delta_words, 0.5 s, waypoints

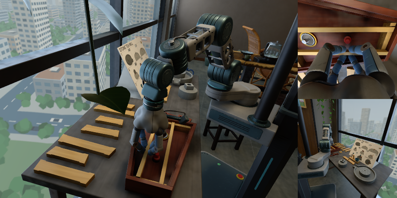R 38 426 469, 0 100 0, -85 0 -53, 17, tips 0 -18 157, 19 0 156, 0 18 157, -18 0 157. Base. Camera 482, 5 46 89, 100 -10 0

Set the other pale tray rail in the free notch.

R left 2 down 6 tipaway 0 close 14t500510496i487498493m498486493r515498492 B500500500
